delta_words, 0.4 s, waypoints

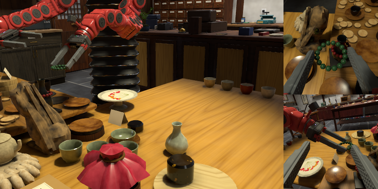R -422 94 1037, 93 7 -37, -37 29 -88, 80. L -289 173 945, -43 59 -68, -85 -1 53, 64. Camera 393, -1 29 96, 100 2 0

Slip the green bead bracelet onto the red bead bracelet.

R right 0 tipaway 0 L left 62 down 3 near 39 ccw 6 tipright 1 close 6
